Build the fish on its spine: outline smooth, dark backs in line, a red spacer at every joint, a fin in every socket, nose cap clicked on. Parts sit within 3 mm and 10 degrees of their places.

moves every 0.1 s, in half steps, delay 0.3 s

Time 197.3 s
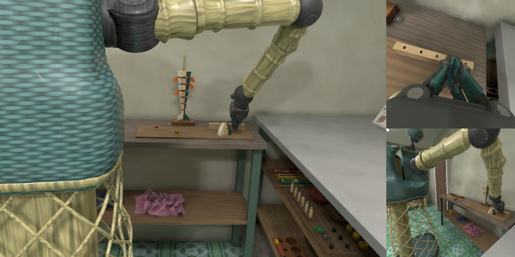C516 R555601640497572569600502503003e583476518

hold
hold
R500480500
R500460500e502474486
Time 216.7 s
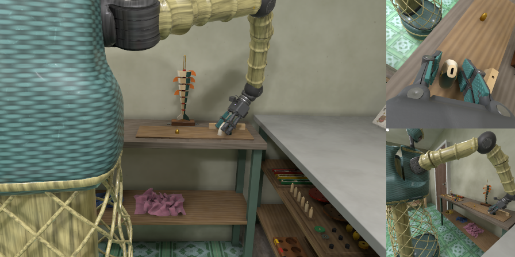C516 R540603622441577477465501594049e557468558

R500500500500500500460
R500500500500500500460
R500498500500500500490
R498498500500500500490
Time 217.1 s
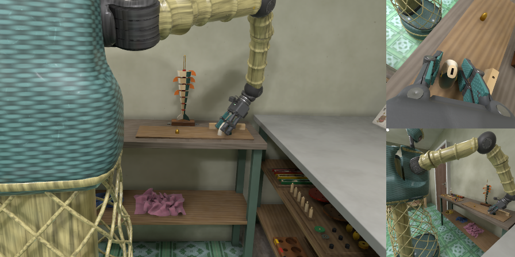C516 R539603622441577477465501594037e557468558

R498500498500500500490
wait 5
R498478500
R494454503
R484430514502502500500e493448491
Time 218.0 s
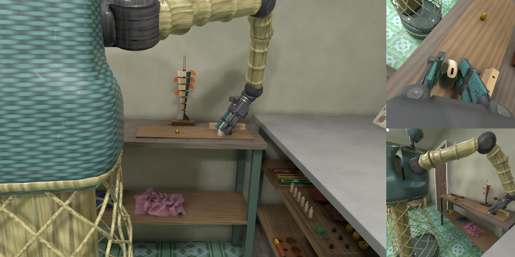C516 R540603622441577477465501594035e557468558

R471418524500506500500e487442494
R458412535500506498500
R454412538500506500500
R453412540498508500500
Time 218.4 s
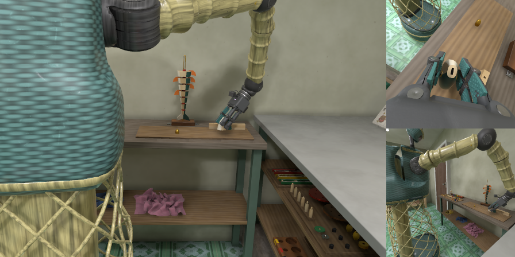C516 R538595624440577479466500594035e557462556

R454412540498508500500
R457414542500508500500
R455414542500508502500
R453412540500508502500e472452499
